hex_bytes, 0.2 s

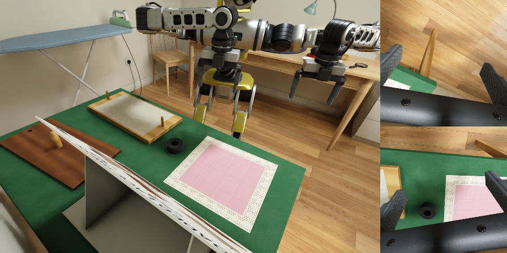R 102 292 644, 0 100 0, 95 0 -32, 110. L 424 316 620, 0 100 0, 95 0 -32, 110. Base. Camera 474, 2 59 81, 100 -3 0

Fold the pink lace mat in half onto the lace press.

7FE7F78018008008000007F17F780080080080000082C800819
